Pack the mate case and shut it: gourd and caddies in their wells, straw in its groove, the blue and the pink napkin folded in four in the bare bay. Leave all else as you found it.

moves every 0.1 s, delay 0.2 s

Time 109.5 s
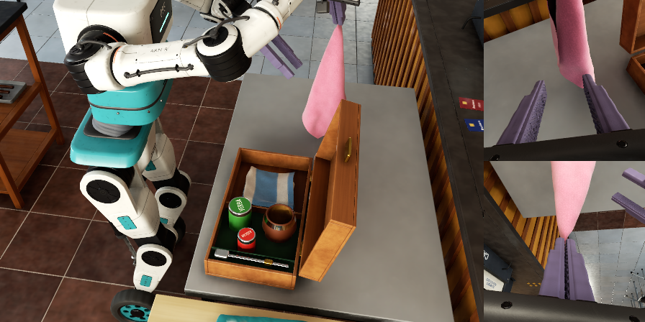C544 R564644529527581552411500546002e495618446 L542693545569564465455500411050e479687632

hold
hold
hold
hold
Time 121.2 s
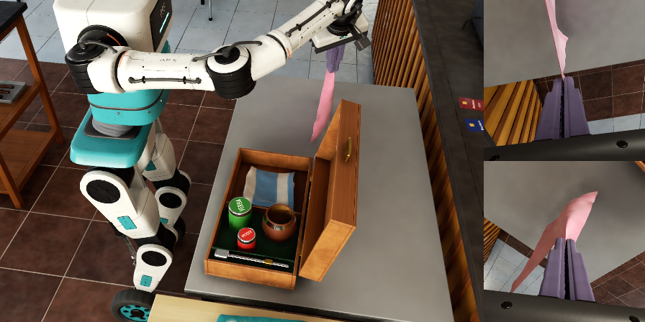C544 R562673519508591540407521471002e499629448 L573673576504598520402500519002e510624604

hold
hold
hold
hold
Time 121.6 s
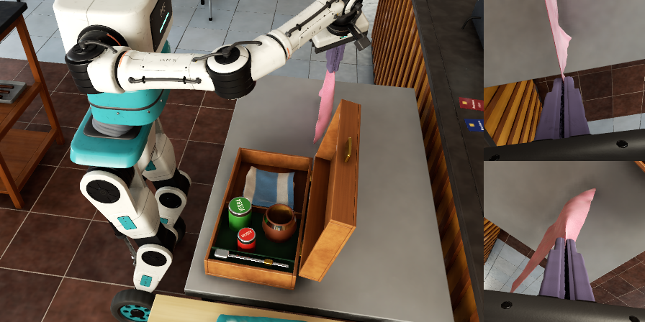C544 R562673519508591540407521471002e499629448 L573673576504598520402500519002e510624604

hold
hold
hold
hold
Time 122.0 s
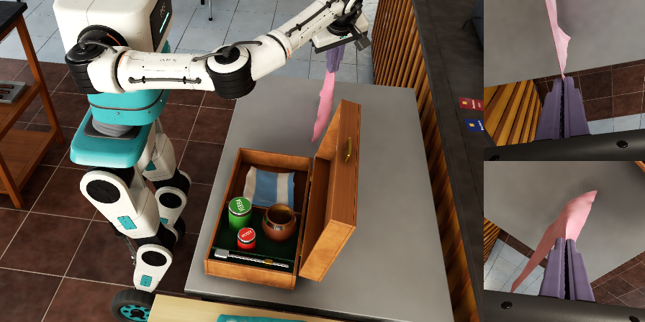C544 R562673519508591540407521471002e499629448 L573673576504598520402500519002e510624604

hold
hold
hold
hold
hold
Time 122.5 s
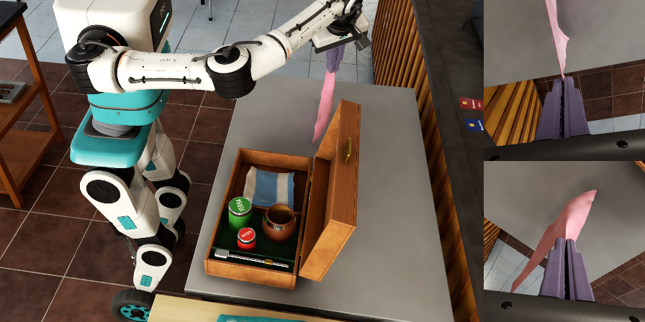C544 R562673519508591540407521471002e499629448 L573673576504598520402500519002e510624604

hold
hold
R490506500499493497500 L490505501e497499513
R479511501499486494500 L480511502e493497525
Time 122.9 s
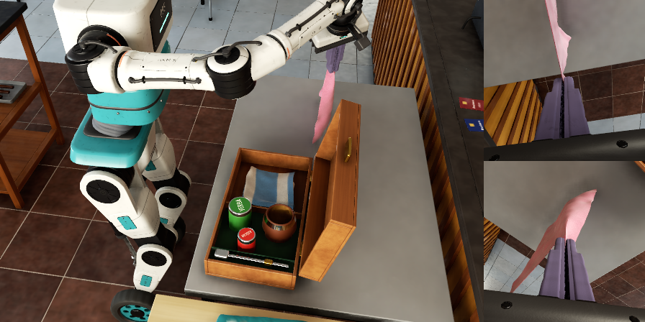C544 R562673519508591540407521471002e499629448 L573673576504598520402500519002e510624604

R474514502499485493500 L474514503e491497529
R472515503499487494500 L472516504e490500529
R467522505499492497500 L467522506e489504531
R462528508 L461529507
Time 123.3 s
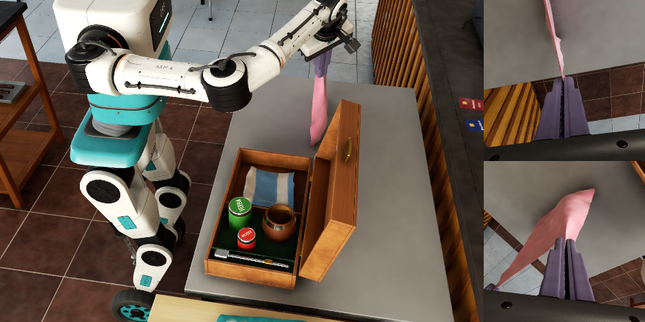C544 R553678519509591540416528454002e497632441 L565678577505598520402501519002e508623612

R460531509 L459532508
R459531508 L459532509
R459531508500499501500 L458532509
R459531509 L458531509
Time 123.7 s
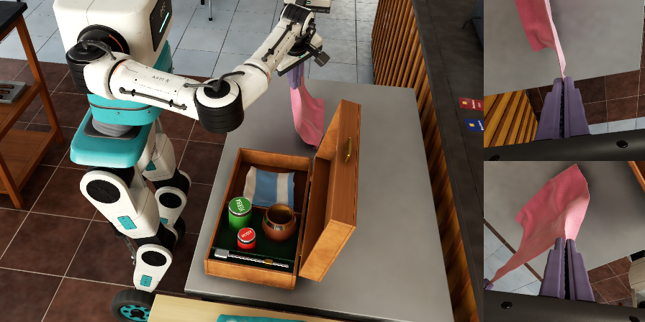C544 R537690522509591540418529451002e493638432 L549690580505598520402501519002e502627626

R459530509 L457530509
R458529509e496509494 L457530509
R457527509 L456528509
R457524509 L456525509
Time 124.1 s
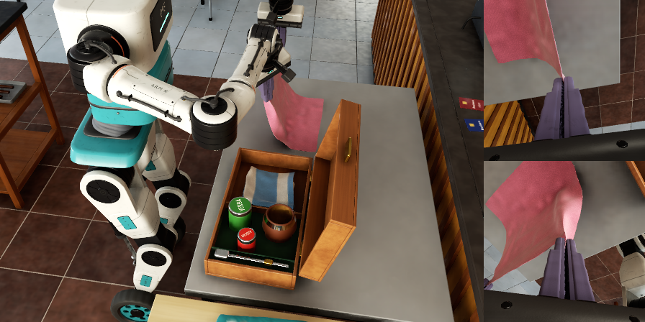C544 R519704526508591540418529450002e491645428 L530704583504598520402501519002e496633637

R458518508 L459517509
R464511507 L464511508e486502514
R479505504 L478506504
R493502501
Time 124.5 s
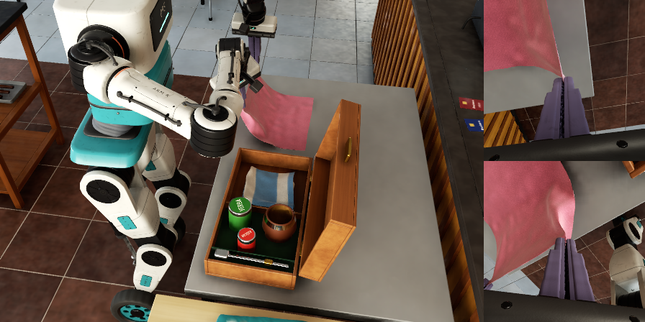C544 R500713530508591540418529450002e490649427 L512713587504598519402501519002e489638645

L500500500
hold
hold
hold
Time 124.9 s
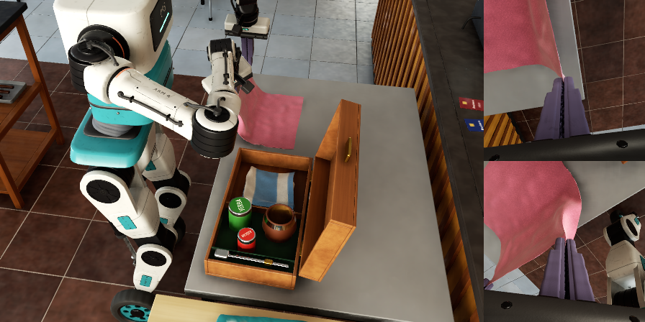C544 R497714530508591540418529450002e490650428 L508714588504598520402500519002e487638647

L501499500
hold
L500499500
hold
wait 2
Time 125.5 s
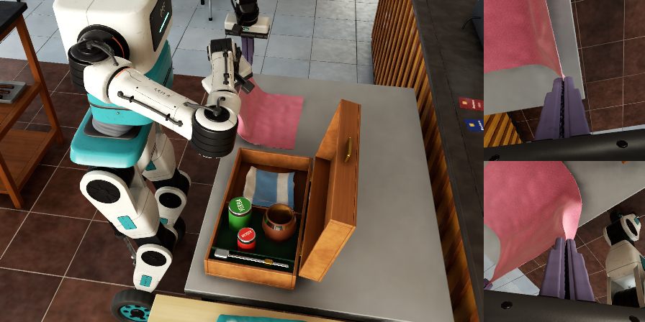C544 R497714530508591540418529450002e490650428 L508714588504598520402500519002e487638647

hold
R514501499499500502500 L514501499500501502500
R529502497499500504500 L529502497500501504500
R539504496499500506500 L538504494500500505500
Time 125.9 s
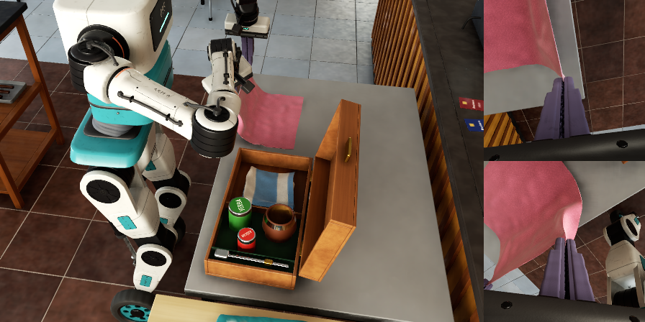C544 R497714530508591540418529450002e490650428 L508714588504598520402500519002e487638647

R542506495499501506500 L542506493500500505500
R540508494499501506500 L540508493499501505500
R537511494499500505500e506503512 L536511493499501505500
R534515493499500504500e506504513 L533515494500500504500
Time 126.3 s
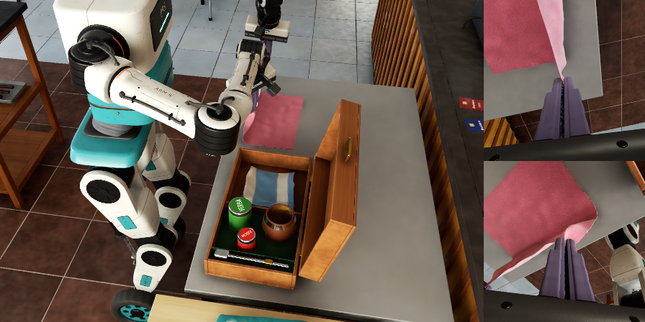C544 R512715529501592538416521450002e492651431 L523715586496598520402492519002e494639640

R531519493499500504500e506508515 L531519494500500503500
R528523493499500504500e505511515 L528523494500500503500
R525524494499500502500 L525525494500500502500
R522527495499500501500 L522527495500500501500
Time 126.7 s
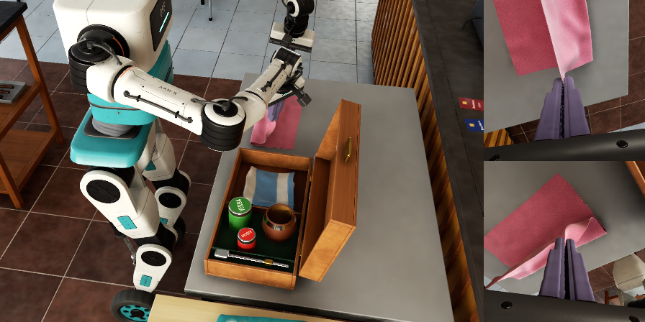C544 R527722526493593537415513449002e494653437 L538721583488598519403485520002e502642629

R520528496499500501500 L520528496500501501500
R518527496499500501500 L518528497
R516524496500500501508 L516525497500500500510
R510514498 L509515498500499500508
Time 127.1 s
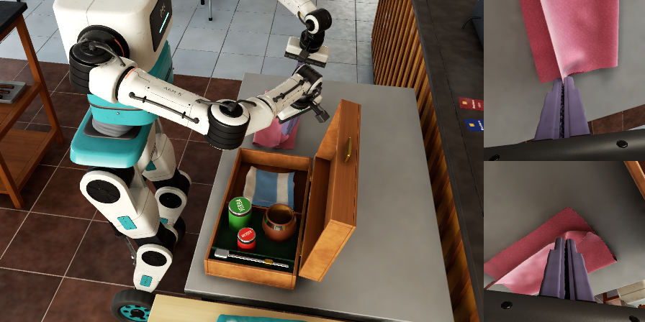C544 R537733524489593536415509449002e496659444 L548733581484597519404481520002e507648619

R504505499500500499517 L503504499500499500517
hold
R500499500500500500509 L501499500500501499516
R501499500500501500500
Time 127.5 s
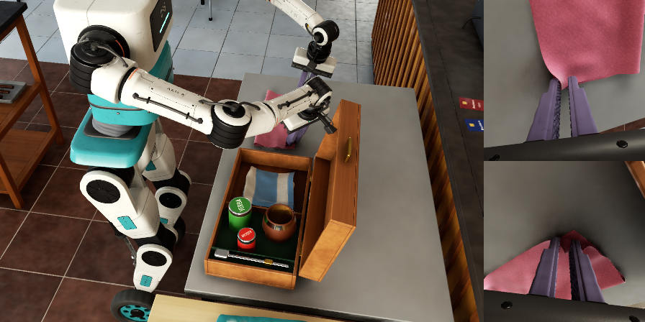C544 R542740523488593536415509448019e496663449 L552740580483597519404480519012e508652613

R501497500 L501498500500500500500
R501487498 L502487501
R501476497500500499500 L503476502500500499516
R499474498499499497500e501483490 L502473501500498498500
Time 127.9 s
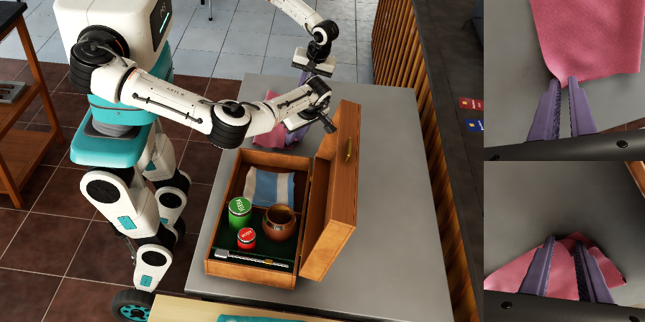C544 R542739523488593536414509449028e496663448 L553739580484597519404480520013e508652613

R495478500498497496504 L501477497499494497500
R492486503497494495500 L501485496499489497500
R489492505495492494506 L500493496499484497505
R487495506494491493500 L500496496499482497500
